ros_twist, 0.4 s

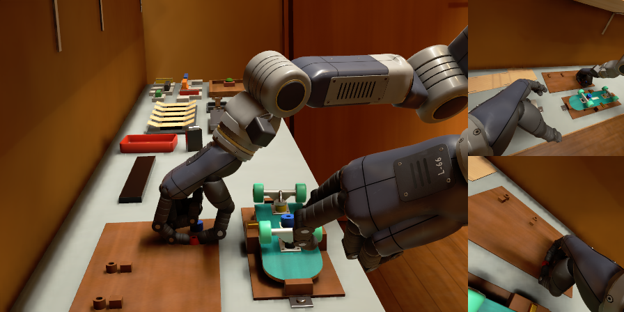R 613 -104 -5, 0 0 -100, 99 14 0, 2, tips 18 34 106, 19 58 107, 7 43 68, -10 40 61, -21 39 55. L 411 154 121, 10 -70 -71, -99 -14 0, 92, tips 15 7 124, 24 -100 125, 7 -100 126, -10 -40 66, -22 -39 59. Base. Camera 466 702 331, 11 -96 -26, -99 -10 -3

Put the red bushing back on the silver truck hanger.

right_twist: {linear: {x: 0.000, y: 0.000, z: 0.017}, angular: {x: 0.00, y: 0.00, z: 0.00}}
right_gripper: {position: 0.000}
right_thumb: {thumb_x: 0.000, thumb_y: 0.000, thumb_z: 0.000}
right_index: {index_x: 0.000, index_y: 0.000, index_z: 0.000}
right_middle: {middle_x: 0.000, middle_y: 0.000, middle_z: -0.008}
right_ring: {ring_x: 0.000, ring_y: 0.002, ring_z: -0.008}
right_little: {little_x: 0.001, little_y: 0.004, little_z: -0.005}
left_twist: {linear: {x: 0.000, y: 0.000, z: 0.000}, angular: {x: 0.00, y: 0.00, z: 0.00}}
left_gripper: {position: 0.093}
left_thumb: {thumb_x: 0.000, thumb_y: 0.000, thumb_z: 0.000}
left_index: {index_x: 0.000, index_y: 0.000, index_z: 0.000}
left_middle: {middle_x: 0.000, middle_y: 0.000, middle_z: 0.000}
left_ring: {ring_x: 0.000, ring_y: 0.000, ring_z: 0.000}
left_little: {little_x: 0.000, little_y: 0.000, little_z: 0.000}
cmd_vel: {linear: {x: 0.000, y: 0.000}, angular: {z: 0.000}}
